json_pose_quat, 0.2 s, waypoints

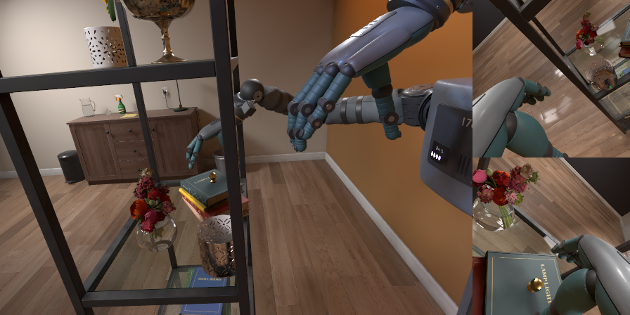R 596 -199 137, 9 1 -100, 99 9 9, 96, tips 15 -12 123, 21 106 124, 4 106 125, -13 106 122, -28 104 103. L 373 145 309, 0 0 -100, -100 0 0, 96, tips 15 12 123, 21 -106 124, 4 -106 125, -13 -107 122, -28 -104 102. Camera 492 463 410, 5 -93 -36, -100 -3 -8
{"right": {"position": [0.596, -0.199, 0.137], "rotation": [0.030, 0.675, 0.737, 0.035], "gripper": 0.096, "thumb": [0.015, -0.012, 0.123], "index": [0.021, 0.106, 0.124], "middle": [0.004, 0.106, 0.125], "ring": [-0.013, 0.106, 0.122], "little": [-0.028, 0.104, 0.103]}, "left": {"position": [0.373, 0.145, 0.309], "rotation": [0.002, 0.708, -0.706, -0.001], "gripper": 0.096, "thumb": [0.015, 0.012, 0.123], "index": [0.021, -0.106, 0.124], "middle": [0.004, -0.106, 0.125], "ring": [-0.013, -0.107, 0.122], "little": [-0.028, -0.104, 0.102]}}

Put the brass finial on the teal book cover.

{"right": {"position": [0.555, -0.199, 0.143], "rotation": [0.030, 0.675, 0.736, 0.034], "middle": [0.004, 0.106, 0.126], "ring": [-0.013, 0.107, 0.122]}, "left": {"position": [0.372, 0.145, 0.309], "rotation": [0.001, 0.708, -0.706, 0.000]}}
